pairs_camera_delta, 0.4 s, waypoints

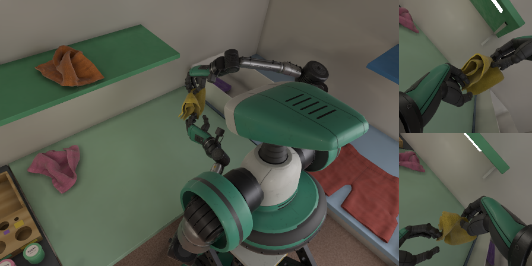R -23 -167 1184, -20 63 75, -85 -50 19, 4, tips 16 41 123, 21 61 126, 4 58 125, -12 54 122, -28 55 109. L 0 -66 1224, 12 -66 74, 99 15 -3, 22, tips 15 -28 124, 21 -65 126, 4 -65 125, -13 -66 122, -27 -68 110. Base. Camera 1015, 9 -68 -72

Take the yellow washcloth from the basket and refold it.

R: position x=+0 y=+0 z=+0 grip=-4 thumb thumb_x=+1 thumb_y=+17 thumb_z=-7 index index_x=+0 index_y=-12 index_z=-4 middle middle_x=+1 middle_y=-6 middle_z=-3 ring ring_x=+0 ring_y=+0 ring_z=+0 little little_x=+0 little_y=+0 little_z=+0 | L: position x=-13 y=+3 z=-3 rotation rx=+0.4 ry=-0.1 rz=-0.6 grip=+2 thumb thumb_x=+0 thumb_y=+1 thumb_z=+0 index index_x=+0 index_y=-1 index_z=+0 middle middle_x=+0 middle_y=+0 middle_z=+0 ring ring_x=+0 ring_y=+0 ring_z=+0 little little_x=+0 little_y=+0 little_z=+0 | base forward=+0 left=+0 turn_left=+0.0
